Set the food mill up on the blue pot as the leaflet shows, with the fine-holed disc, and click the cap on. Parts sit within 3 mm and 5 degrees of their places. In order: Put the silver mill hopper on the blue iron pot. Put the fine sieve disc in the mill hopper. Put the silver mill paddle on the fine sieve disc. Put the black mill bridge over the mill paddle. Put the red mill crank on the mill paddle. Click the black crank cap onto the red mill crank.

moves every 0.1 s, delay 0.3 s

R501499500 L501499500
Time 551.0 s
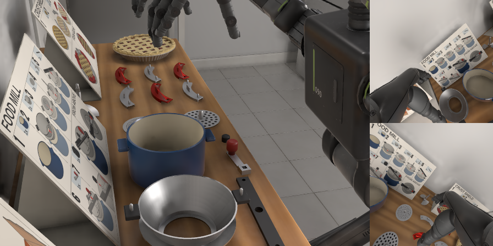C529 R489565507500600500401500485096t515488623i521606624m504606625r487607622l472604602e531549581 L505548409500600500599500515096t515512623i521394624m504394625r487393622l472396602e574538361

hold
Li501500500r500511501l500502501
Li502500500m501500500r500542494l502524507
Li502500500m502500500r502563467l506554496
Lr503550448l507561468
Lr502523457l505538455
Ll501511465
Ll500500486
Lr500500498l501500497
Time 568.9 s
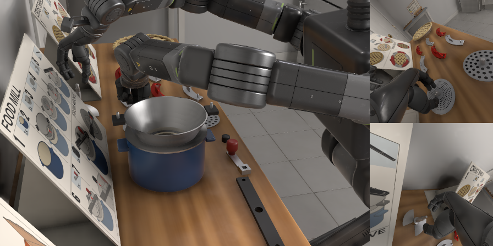C529 R433607508500600500416500554038t515520624i524573625m506573625r490541566l479539560e509563551 L474627494500600500521500402022t516472624i524436626m507435625r490459567l478461560e524565410

L501502499t500496500i500506500m500505500
L502500499t500496500i500501500m500505500
Lt500496500m500505500
Lt500500501m500506500
Lt500497499i500504499m500501499
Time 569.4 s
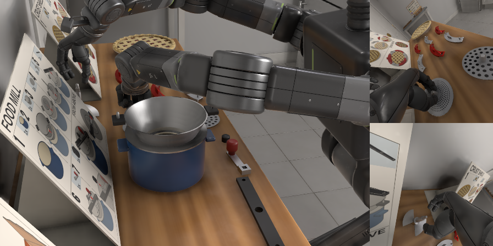C529 R433607508500600500416500554038t515520624i524573625m506573625r490541566l479539560e509563551 L474631494500600500521500402008t515467624i524444626m507443625r490459567l478461560e523568410

Lt501492497i499506498m499503497r500500498l501500498
Lt501487496i499508498m499504497r500500497
Lt501490496i499505498m500503498l501499497
Lt501491497i498506498m500502499r500500497
L501497499i498507498r500500497l501500497
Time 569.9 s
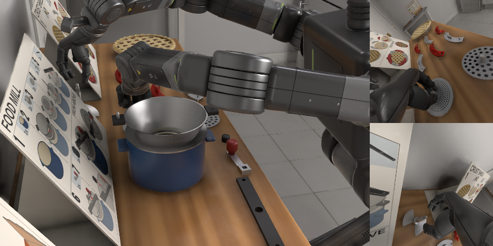C529 R433607508500600500416500554038t515520624i524573625m506573625r490541566l479539560e509563551 L474631494500600500521500402004t515465624i524445625m506447624r490459565l479461559e523568410

L501488499r500500497l500500498
L501475498500501500500r500500497l500500498e502490501
L502460497500504500500m500502500r500500497l500500498e504484501
L503449494500507500500e505483500
L505444489500509500500t502490497i498507497r500499497l500499498e505484498
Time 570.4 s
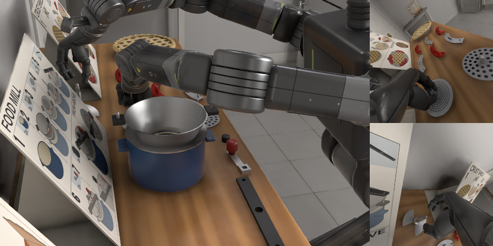C529 R433607508500600500416500554038t515520624i524573625m506573625r490541566l479539560e509563551 L474629494500600500521500402003t514464624i524445626m506447624r490459561l479460555e523568410

L507444483500510500500t502488496i498508496m500503498e506484494
L510448476500511500500t502487496i498509496m500504498e507484491
L512453470500511499500r500499499l500499499e509487485
L515458463500511499500e510489479
L517466457500511500500e511491474
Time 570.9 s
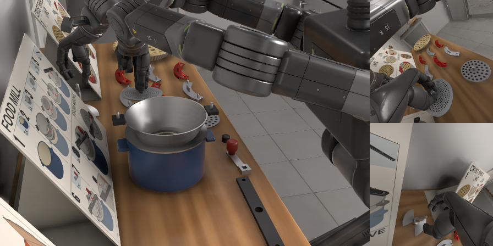C529 R433607508500600500416500554038t515520624i524573625m506573625r490541566l479539560e509563551 L476603489499600500507500400002t514464624i524445625m506447624r490459557l478459552e526558408

L519476451500511500500t503487496r499499499e512496468
L519486448500510499500e513501465
L520500447499510499500e515506462
L520512449499511500500e513513463
L517528456500511499500e512519466
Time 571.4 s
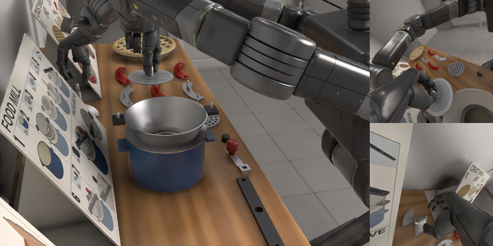C529 R433607508500600500416500554038t515520624i524573625m506573625r490541566l479539560e509563551 L483586469499600500488500401002t514463624i525445625m506447625r490458556l478458551e532553395

L512537466500509499500e507523473
L508541480499506499500e503522483
L504536492e499520491
L503527499500501500500e498513496
L502518500
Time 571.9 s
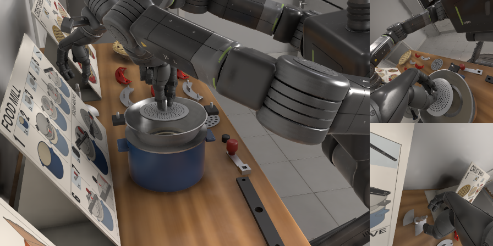C529 R433607507500600501416500554038t515520624i524573625m506573625r490541566l479539560e509564551 L491598446500600500471500404002t514463624i525445625m506447625r489457556l478458551e539559377

L501508500
hold
hold
hold
Li497510497m499503499
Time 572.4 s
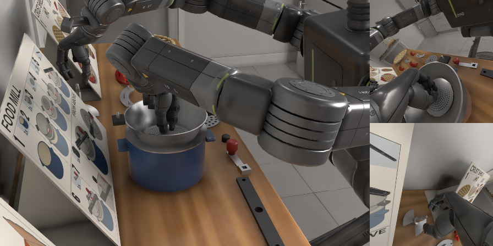C529 R433607507500600501416500554038t515520624i524573625m506573625r490541566l479539560e509563551 L491609445500600500470500405002t514463624i525445625m506447625r489457556l478458551e539566374

L501499501
L501499502
hold
hold
Lt504488496i497511495
hold
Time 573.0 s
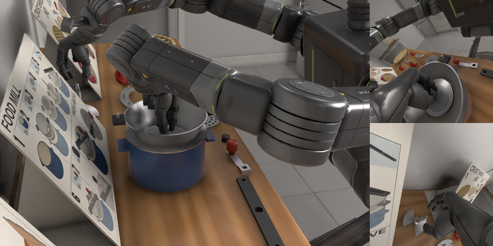C529 R433607507500600501416500554038t515520624i524573625m506573625r490541566l479539560e509563551 L491609446500600500470500405001t514463624i524445626m506448625r489457556l478458551e539566374

hold
L501499500501500499500
L501499499504500497500
L500500498506501496500
L499500498507501495500
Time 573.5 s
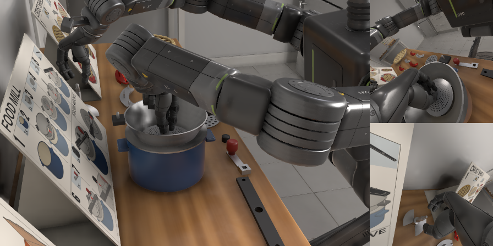C529 R433607507500600501416500554038t515520624i524573625m506573625r490541566l479539560e509563551 L491609446500600500470500405001t514463624i524445626m505448625r489457556l478458551e539566374

L500501499506500496500
L501503500
L502505500
L501505500
L501504500
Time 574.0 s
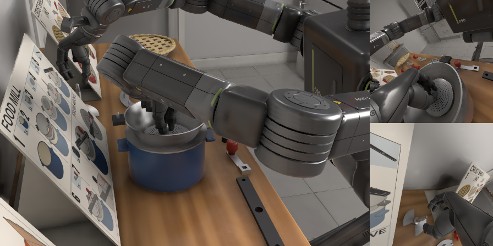C529 R433607507500600501416500554038t515520624i524573625m506573625r490541566l479539560e509563551 L491609446507599509469511405001t515463624i524445626m505448625r489457556l478458551e538570373

L501503500
L501503500
L501503500
L501502500
hold
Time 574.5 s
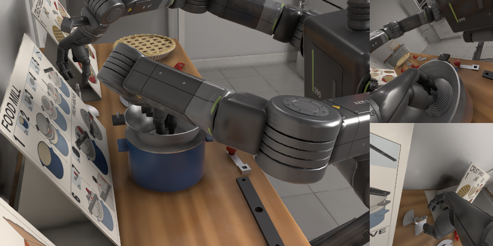C529 R433607507500600501416500554038t515520624i524573625m506573625r490541566l479539560e509563551 L491612446507599510470511405001t515463624i524445626m505448625r489457556l478458551e538572373

hold
Lt503488496i497512495m501501499
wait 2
R501504500t500505500i500495500m500495500 Lt502494498i499506498m500501500
R501511500 Lt499500500i500501500
R501516500t500505500i500495500m500495500 L501499500t500501500i500499500m499499500
R501517500t500504500i500495500m500495500 Lt500502500i499498500m499498500
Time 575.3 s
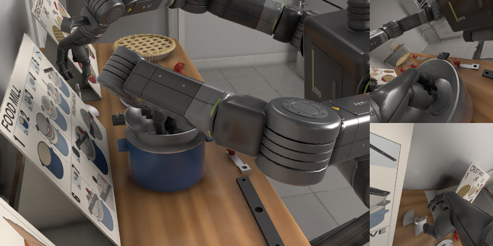C529 R433607507500600500416500554038t515520624i524573625m506573625r490541566l479539560e509563551 L491613446507599510470511405002t515463624i524445626m506447624r489457556l478458551e538572373

R501516500t500504500i500495500m500495500 Lt500502500m500497500
R501514501t500504500i500495500m500495500 L502497500t500503500i500498500m500497500
R501512501t500504500i500494500m500495500 L502488500t501507500i500491499m500489500r500500503l501502502
R501508501t500504500i500494500m500495500 L501478500t501506500r500501504l501503503e501488503
R501503500t500504500i500494500m500495500 L500470498500497500500i500495499r501503505l500502505e503483502
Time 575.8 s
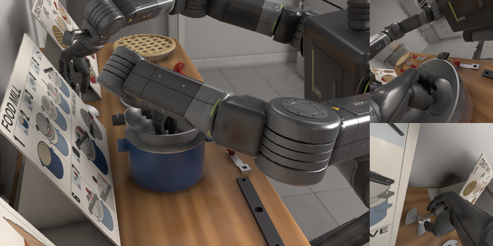C529 R433615507500600501416500554023t515527624i524565626m506565625r490541566l479539560e509567552 L491613446507599510470511405006t514465624i524442626m505445625r489457556l478458551e538572373

Rt500504500i500494500m500495500 L500467495499493500500i500499500r500502505
Rt500505500i500494500m500495500 L498468488499487501500m501500500r500500504l500500502
Rt500502500i500498500m500495500 L496472482499484501500r500499503l501500502
Rt500504499i499497499m500499499 L495477476498482501500r500500502
Rt501510497i499495498m500497498r500500498l500501498 L494482473498482501500r500500502l501500502
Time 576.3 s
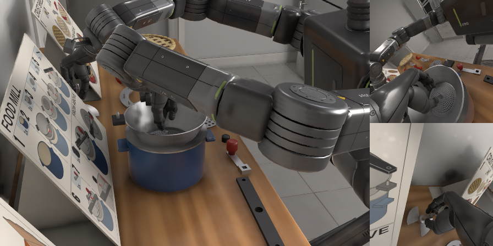C529 R432619508500600501416500555009t515533624i524557626m506557625r490541566l479539560e508569552 L491602445507599510474511404022t515472624i524434625m506435625r490460562l478461556e539566373

Rt501511496m500496497r500500497l501500497 L493486469498481501500e520489485
Ri499495498l501500497 L493490468498481500500r500500501l500500502
Rt501511497i498493498m500494498r500500497l501501497 L492492467498481500500
R501496501m500494498r500500497l501500498 L492495468498482500500
R501487501l500500498 L492497468497482500500
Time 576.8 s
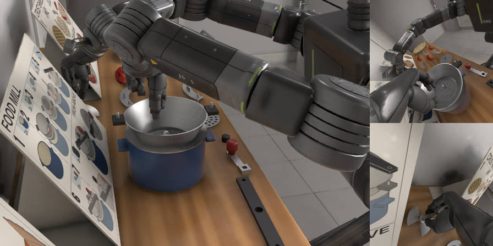C529 R432619507500600501416500554006t515534624i524555626m506556625r490541564l479539558e508569552 L487592432502600508504508400022t515472624i524434625m506435625r490459566l479461558e548561365

R501474500t501512496m499494497r500500497l500500498 L492498468497482500500
R502458499500497500500l500500498 L492500468497482500500e513497492
R502447499500494500500t502513496i498493497m499493497r499501497l500501498 L492501467498482500500e514497492
R503441497500488500500t502514495i498492496m500493496 L492502468498482500500
R505442494500483500500t502515495l500501499 L493503470498483500500
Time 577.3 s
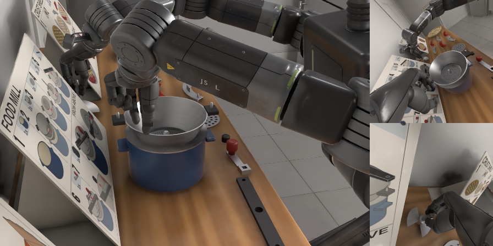C529 R432614507500600500416500555006t515534624i524554626m507556626r491540560l479540554e509567552 L482590415501600505537504407022t515472624i524434625m507435625r490459566l479461560e557560359

R508443489500481500500r500501499l500501499 L493504474498485500500
R512444485500481500500 L494505478498488500500
R517448477500480500500 L496505483498492500500
R521455470500480500500r500501499 L498504489499496500500
R526469462499480500500 L500503495
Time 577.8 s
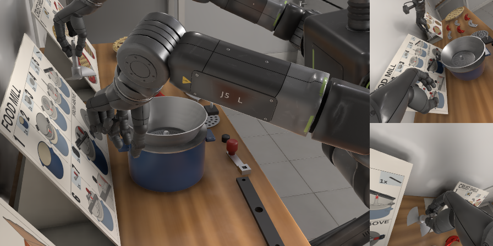C529 R434587505500600501406500535005t515535624i524554625m507556625r490541557l478541552e512555551 L478592399500600502563501422022t515472624i524434625m507435625r490459566l479461560e563559355

R529483458499481500500
R527498462500484500500
R522507469500487500500
R514512481499492500500
R507512491499496500500e499503502
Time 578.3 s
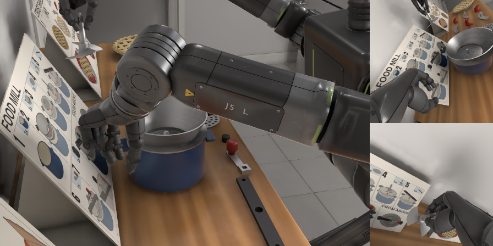C529 R445568488500600500400500500005t515535624i524554625m507556625r490543556l478541551e515548547 L476594393500600500569500428022t515472624i524434625m507435625r490459566l479461560e564560354

R503507499
L501498501
hold
hold
hold
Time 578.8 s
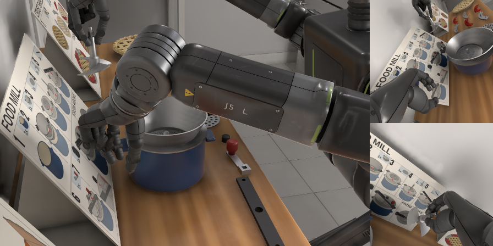C529 R451573478500600501401500487005t515535624i524554625m507556625r490543556l478541551e514549547 L476594394500600500569500427022t515472624i524434625m507435625r490459566l479461560e564560354

hold
hold
R501499503 L501498502
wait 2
L500499502
hold
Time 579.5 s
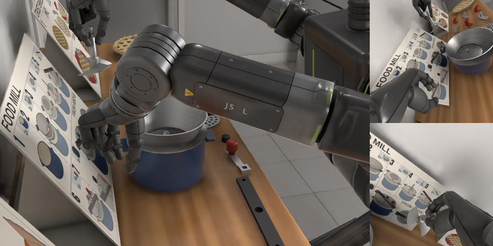C529 R451573478500600500401500487005t515535624i524554625m507556625r490543556l478541551e514549547 L476594393500600500569500427022t515472624i524434625m507435625r490459566l479461560e564560354

L501499501
B499498503
R501498502 B495489514
B489476531
B484463547
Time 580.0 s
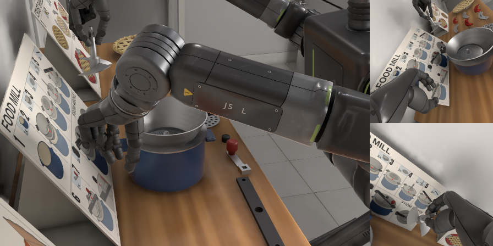C529 R451573478500600500401500487005t515535624i524554625m507556625r490543556l478541551e514549547 L476594394500600500569500427022t515472624i524434625m507435625r490459566l479461560e564560354

B481453558
B480449563
R499500500 B480449564
B482455558
B485465545
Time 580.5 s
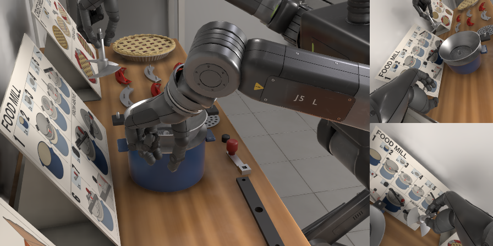C529 R458572474500600500404500472005t515535624i524554625m507556625r490543556l478541551e510549551 L495593393500600500579500439022t515472624i524434625m507435625r490459566l479461560e584560365

B491478528
hold
hold
Rt503515495i499493498m499492496
hold
